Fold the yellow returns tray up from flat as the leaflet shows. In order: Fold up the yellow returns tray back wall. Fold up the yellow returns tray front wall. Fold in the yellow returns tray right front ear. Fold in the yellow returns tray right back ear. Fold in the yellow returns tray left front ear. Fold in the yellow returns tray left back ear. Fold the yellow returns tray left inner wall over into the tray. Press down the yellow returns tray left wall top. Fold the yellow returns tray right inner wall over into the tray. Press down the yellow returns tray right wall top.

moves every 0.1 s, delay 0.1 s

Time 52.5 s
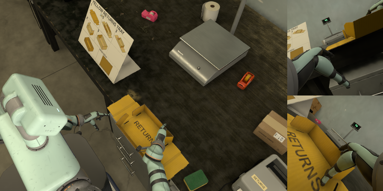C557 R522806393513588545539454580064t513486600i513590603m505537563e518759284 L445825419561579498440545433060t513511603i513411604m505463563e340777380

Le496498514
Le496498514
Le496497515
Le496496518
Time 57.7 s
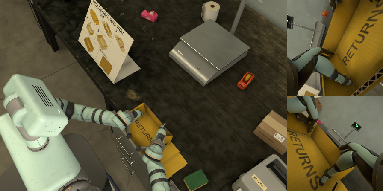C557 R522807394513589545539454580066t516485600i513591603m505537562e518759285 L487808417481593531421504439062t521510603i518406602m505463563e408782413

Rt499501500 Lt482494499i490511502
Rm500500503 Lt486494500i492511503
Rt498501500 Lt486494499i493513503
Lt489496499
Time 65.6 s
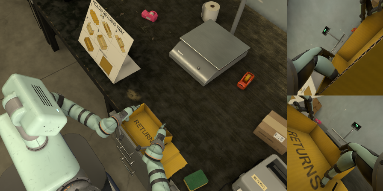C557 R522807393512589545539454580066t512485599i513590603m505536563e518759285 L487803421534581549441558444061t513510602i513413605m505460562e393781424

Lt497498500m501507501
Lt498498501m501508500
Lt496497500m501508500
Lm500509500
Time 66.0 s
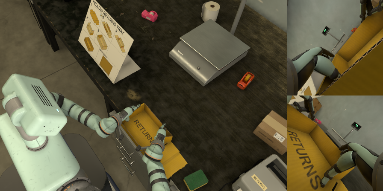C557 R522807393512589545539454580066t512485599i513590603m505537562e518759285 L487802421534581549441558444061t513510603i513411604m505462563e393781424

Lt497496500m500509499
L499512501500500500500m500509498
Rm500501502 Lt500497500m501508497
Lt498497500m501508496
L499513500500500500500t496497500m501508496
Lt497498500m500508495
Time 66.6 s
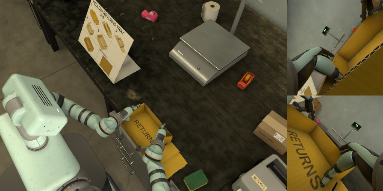C557 R522807393512589545539454580066t512485599i513590603m505537562e518759285 L487802422533581549441558444058t514508602i513411604m505464563e393781424

Lt496497500
Lt498498500
Lt496497500m501508495
hold
Rm501501502 Lm501508494
Lt496498500
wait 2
Lt498499500m500507495
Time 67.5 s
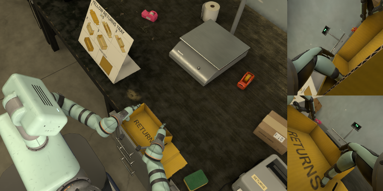C557 R522807394512589545539454580066t512485599i513590603m506536563e518759285 L487802422533581548441558444056t514507602i513411604m505465561e393781424

hold
Rt499501500 Lt497498500m500506496
Lm501506497
Rt499501501
Rm500501501 Lt497499500m501506499
Lm500505501
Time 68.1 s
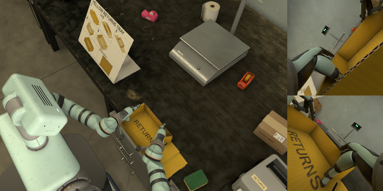C557 R522807394513589545539454580066t512485599i513590603m506536563e518759285 L487803421533581548441557444055t514506602i513411604m506466557e393781424

Ri502484504 Lm500504503
Lt500501500
Lt496500500m500503505
Rt499501500m500502502 Lt498500500
Lt496500500m500503506
Lt497500499m500503506
Lt498501499m500503507
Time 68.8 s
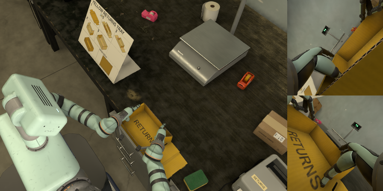C557 R522806393512589545539454580066t512485599i513590603m505536562e518759285 L487803421533581548441558444054t513505603i513411604m505466557e393781423

Lt497501499
Lt497500500m500502508
Lt501500500m500502508
Lt498501500m500502509
Lt496501500m500502509
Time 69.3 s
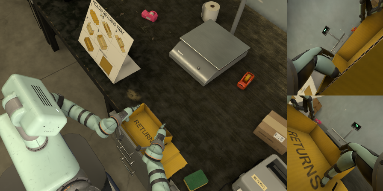C557 R522807393512589545539454580066t512485600i513590603m505537562e518759285 L487803421533581548441558444054t513505603i513411604m505465558e393781423

Ri501484504 Lt502504501m500502509
Lt498504500m500503509
Lt502504499m500502509
Lt499502499
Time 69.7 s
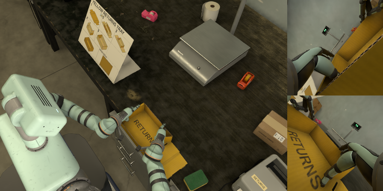C557 R522807393512589545539454580066t512485600i513590603m505537562e518759285 L486803421533581549441558444057t513508604i513411604m506465559e393781423

Rt500501500 Lm500502509
Lt499501500m499501510
Rt500501501
hold
Lm500500510
hold
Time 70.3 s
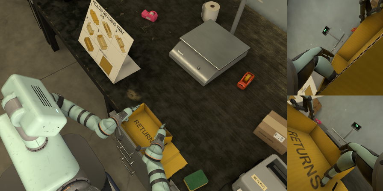C557 R522807393512589545539454580065t512485600i513590603m505537563e518759285 L486802420533581549441558444060t513511603i513411604m505465560e393781423

Lm500500511
hold
Lm500500511
Lm500499511
hold
Lm499499511
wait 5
L507501505499507500500m500499511
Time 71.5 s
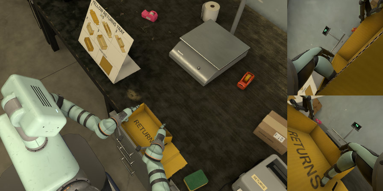C557 R522806393512589544539455580065t512485600i513590603m505537563e518759285 L486802420533580549441559444060t513511603i513411604m505465561e393781423

Rm501501501 L511492503499513501500e502484526
L513492500499515503500e505480528
L511494495498516506500m500500497
L509497493498517508500m500500492
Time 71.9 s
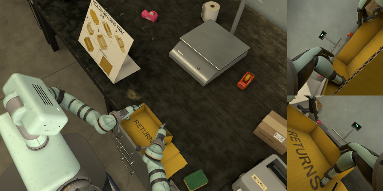C557 R522806394512589544539454580066t512484599i513590603m506536562e518759285 L490800420538582543432556453060t513511603i513411604m505464571e394776431

Rm500502502 L509497492498517509500m500500492
L510498492498516509500
L511499493498516509500
L511501494498516509500e514475520
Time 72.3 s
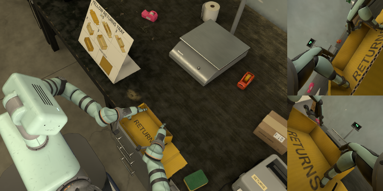C557 R522806394512589544539455580066t512484599i513590603m506536562e518759285 L493800417537587533417547469060t513511603i513411604m505464564e397768440

L511502494497516509500
L510503495497516509500
L510504496498516509500
L509505496498517509500
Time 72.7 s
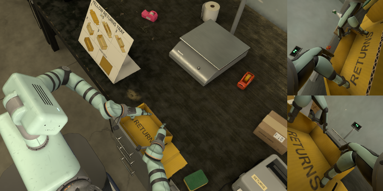C557 R522807394512589544539454580066t512484599i513590603m506536562e518759285 L498801414531593520406533492060t513511603i513411604m505464563e403757448

Rt499502501m499502502 L508505496498517509500
L506505497498516509500
L505506498497516509500
Rm500502503 L503507498497516509500e522467507
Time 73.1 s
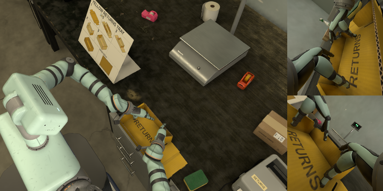C557 R522807394512589544539455580067t513484599i513590603m505537562e518759285 L501804412522597512403521516060t513511603i513411604m505464563e410746452

L502506498498516509500e524465504
L500506499498516509500
L499506499498516509500
L499504499498513508500
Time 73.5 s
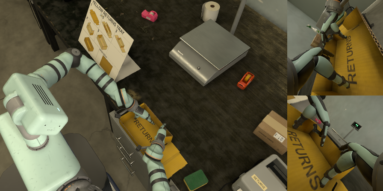C557 R522807394512589544539455580067t513484599i513590603m505537562e518759285 L501807412512599504408509538060t513511603i513411604m505464563e420732454

Rt498502501 L499502499499510506500
L497502498499509506500e528467486
Rm500502504 L498504500499507505500
L500507500e513494491
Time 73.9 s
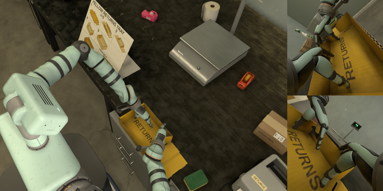C557 R522807394512589544539455580067t513484599i513590603m505537562e518759285 L500809411502600501416502554060t513511603i513411604m505464563e432717450

L499510500
L497511501
L496509501
hold
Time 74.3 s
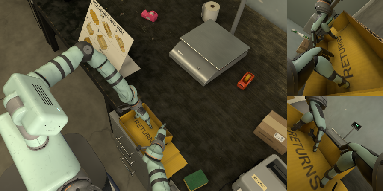C557 R522807393512589544539455580066t513484600i513590603m505537562e518759285 L499812412501600500417501556061t513511603i513411604m505464563e435717448

hold
Lt501500500i501501501
hold
Ri500484504 Lt501500500i501502501
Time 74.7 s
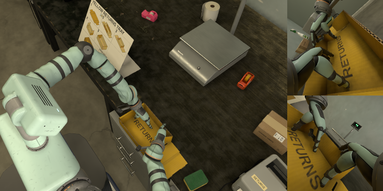C557 R522807393512589544539455580066t512485600i513590603m505537562e518759285 L499812412500600501417499556061t512510603i512410603m505464563e435716448

Rm501502504
Li501502501
Rt498501500
Lt502501500
Li501503501
Ri502483504m500503502 Lt502501499
Rt499501501
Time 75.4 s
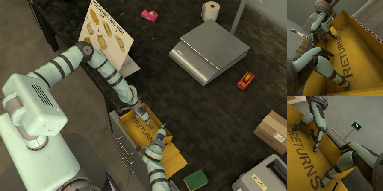C557 R522807394512589545539454580066t512485599i512590603m506536563e518759285 L499812412500600501417500556061t512510603i513410603m505464563e435716448

hold
Li501504502
Ri503484504m499503502 Lt501500500i501505502
Rt500501500 Lt503500500
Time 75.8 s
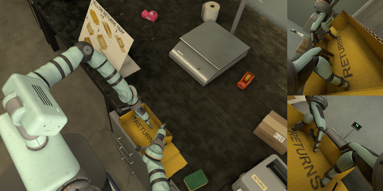C557 R522807393512589544539455580066t512485600i512590603m506536563e518759285 L499812412501600501417500556061t512510602i513410603m505464563e435717448

Lt501500500
Lt504500500i501505502
hold
Rt499501501 Lt503499500i501506502
Rm500502503 Lt504499500
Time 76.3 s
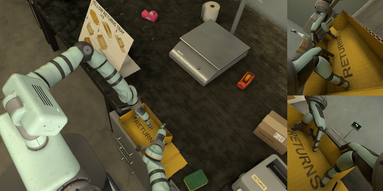C557 R522807393512589544540454580066t512485599i514590603m505537562e518759285 L499812412501600501417500556061t512510602i513410604m505464563e435717448

Lt500498500
Ri501484504 Lt504499500
R502505501 Lt503498500
R501498504 Li501507502
R501485506500501502500 Lt503497500
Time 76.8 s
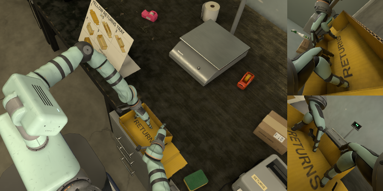C557 R522806393512589544540455580066t512484600i514589603m505536562e518759285 L499812412501600501417501556061t512510602i513410603m505464563e435717448

R501468506500503504500 Lt503496501
R501458497500505505500i500496501m501500500e514477497 L497508500t504496501
R504458481500506505500i499510499m500498498 Li500508502
R506467466500506506500t501503503i499513498 Lt500495502
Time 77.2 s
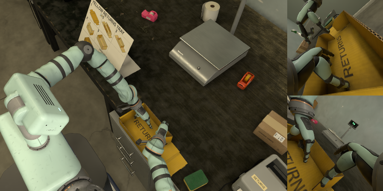C557 R523793393510590543547458577059t512486600i514576607m505538564e522753285 L500812412501600500417501556061t513511601i514410603m505464563e434717448

R505480455500507506500t501503503i499511498 Li500509502
R503492449501507505500 Lt504495502i500510503
R498501448502507505500e487487451 Lt504495501i500511503
R493508449502507505500 Lt503495501i500513503
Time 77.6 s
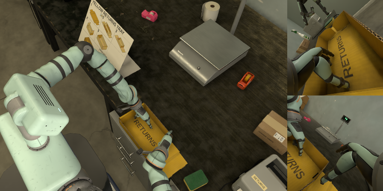C557 R525785372507590544559461571061t512489603i513588604m505537563e522745267 L500812412501600500417501556061t513511602i514411603m505464563e434717449

R489515451503507504500 Lt502495501i500514503
R484522454503507504500 Lt500495501i500515503
R480527458504507503500 Lt504495501
R476531462505508502500e461516468 Lt503495501
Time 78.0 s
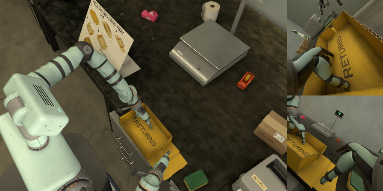C557 R519793351506588547569462562061t512489603i513589604m505537563e512743247 L500812412502600500417501556061t513511601i513411603m505464563e434717449

R472534467505508502500 Lt504496501
R472538473505508502500 Lt504496501
R475543480506509501500 Lt502496501
R480545489506509501500e452535498 Lt502495501
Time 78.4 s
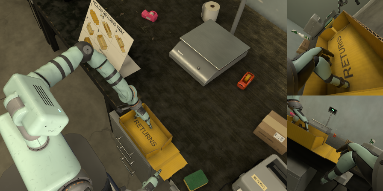C557 R508809338510584553577459550061t512489603i513589604m505537563e493752235 L500812412502600500417501556061t513511601i513411603m505464563e434717449

R489541498506509501500e463533509 Lt500495501
R496530503504508500500e475525512 Lt504496501
R498514503502504500500 Lt503496501
Lt504496501
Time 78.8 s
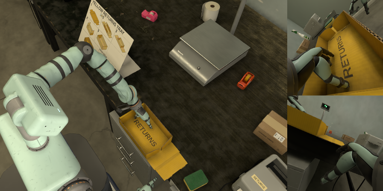C557 R504824337516580558582457537061t512489603i513589604m505537563e476766237 L500812412502600500417501556061t513511601i513411603m505464563e434717449

hold
Lt502496501
hold
Lt500495501
R501498501 Lt504496501
Lt503496501
Lt504496501
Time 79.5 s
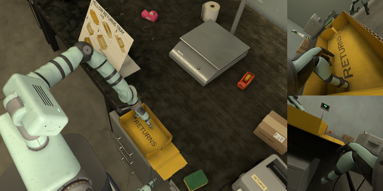C557 R504824337516579559582457537061t512489603i513589604m505537563e475766237 L500812412502600500417501556060t513511601i513411603m505464563e434717449

hold
Lt502496501
hold
Lt500495501
Lt504496501
Lt503496501
Lt504496501
hold
Lt502496501
hold
Lt500495501
Lt504496501
Lt503496501
Lt504496501
hold
Lt503496501
hold
Li500515503
Lt502496501
hold
Lt500495501
Lt504496501
